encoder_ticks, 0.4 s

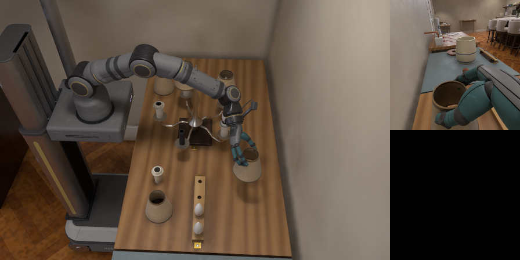R joints 11 56 9 66 103 -62 -7, 649 -221 226, 65 -39 -66, -51 -86 0, 61, tips 13 6 104, 17 80 107, 3 78 105. Torso joints 590. Base. Camera 481 -927 1165, -2 65 -76, 100 4 1
2172,2682,2146,2798,3225,1342,1973,61,13,6,104,17,80,107,3,78,105,590,0,0,2048

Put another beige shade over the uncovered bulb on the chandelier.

2085,2622,2187,2698,3313,1092,1917,46,13,13,104,17,80,107,4,71,105,590,0,0,2048
